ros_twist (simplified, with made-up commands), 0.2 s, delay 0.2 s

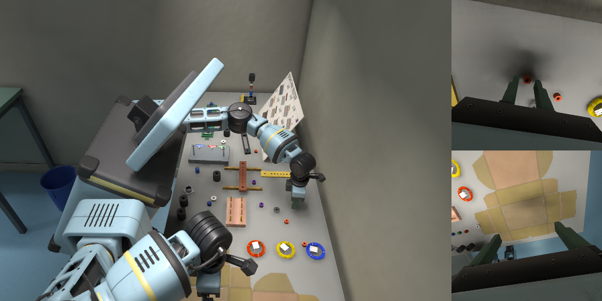R 341 -364 277, 0 0 -100, 0 -100 0, 110. L 629 108 27, 0 0 -100, -10 -100 0, 31. Base. Camera 388 -695 983, -3 76 -65, 100 4 0

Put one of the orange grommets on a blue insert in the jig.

right_twist: {linear: {x: 0.000, y: 0.000, z: 0.000}, angular: {x: 0.00, y: 0.00, z: 0.00}}
right_gripper: {position: 0.110}
left_twist: {linear: {x: 0.000, y: 0.000, z: 0.000}, angular: {x: 0.00, y: 0.00, z: 0.00}}
left_gripper: {position: 0.031}
cmd_vel: {linear: {x: 0.000, y: 0.000}, angular: {z: 0.00}}
